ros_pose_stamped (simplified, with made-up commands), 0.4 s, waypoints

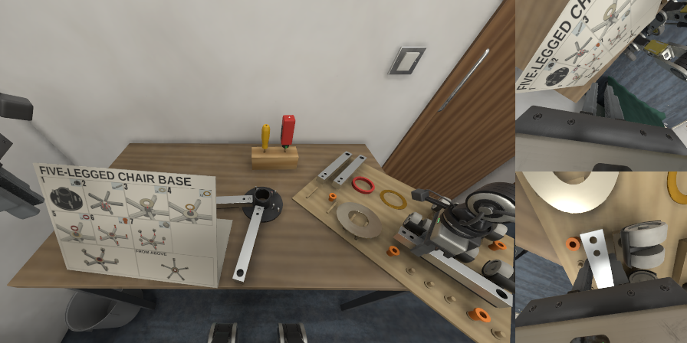R 297 -435 58, 0 0 -100, 69 -73 0, 30. L 269 360 300, 0 -1 -100, -89 -46 0, 14. Base. Head 0 46. Camera 121 0 529, 69 0 -72, 0 -100 0
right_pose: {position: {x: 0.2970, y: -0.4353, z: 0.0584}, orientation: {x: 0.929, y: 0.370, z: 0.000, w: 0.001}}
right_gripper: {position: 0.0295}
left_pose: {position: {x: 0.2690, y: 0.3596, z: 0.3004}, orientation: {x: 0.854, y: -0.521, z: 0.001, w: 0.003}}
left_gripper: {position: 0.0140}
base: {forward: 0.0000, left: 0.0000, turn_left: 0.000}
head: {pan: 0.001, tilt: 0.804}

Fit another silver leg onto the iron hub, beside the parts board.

right_pose: {position: {x: 0.3207, y: -0.3669, z: 0.1177}, orientation: {x: 0.920, y: 0.392, z: -0.002, w: -0.001}}
right_gripper: {position: 0.0000}
left_pose: {position: {x: 0.2690, y: 0.3600, z: 0.3003}, orientation: {x: 0.854, y: -0.521, z: 0.001, w: 0.003}}
